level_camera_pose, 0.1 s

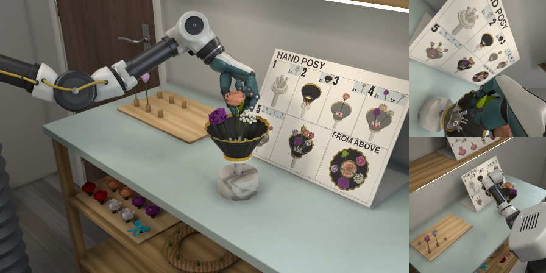R 61 505 1170, 3 88 -47, 97 7 21, 6, tips 14 35 124, 24 56 125, 6 57 124, -10 40 63, -21 39 56. Base. Camera 702, -2 44 90, 100 5 0
R515626543503588453597507521006t500500500i500500500m500500500r500500500l500500500 B500500500

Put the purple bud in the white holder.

R515626543503588453597507521037t500485500i500518500m500517500r500500501l500500501
